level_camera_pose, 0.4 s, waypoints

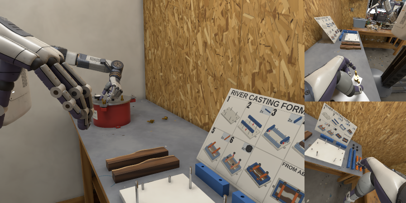R -155 103 326, 0 100 0, 99 0 12, 96, tips 15 -12 123, 21 106 124, 4 106 125, -13 107 122, -28 104 102. L -247 289 1227, -52 74 -42, -63 1 78, 36, tips 15 -12 124, 15 -82 126, 7 -43 72, -10 -40 64, -22 -40 57. Camera 450, 0 24 97, 100 2 0
R461526331500600500599500512096t500500500i500500500m500500500r500500500l500500500 L438572557448574458437501578036t500500500i500500500m500500500r500500500l500500500

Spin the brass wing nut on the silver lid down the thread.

L442567556460586467437501578035m500500501r500500501l501500502
